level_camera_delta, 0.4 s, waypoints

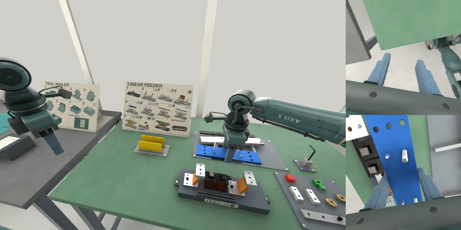R 198 372 343, 0 100 0, 19 0 98, 50. L -346 279 285, 0 100 1, 80 1 -60, 45. Base. Head 11 31. Camera 511, 0 52 85, 100 0 0

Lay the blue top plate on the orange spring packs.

R479501444499501500489 L500500500500501500500 B500500500
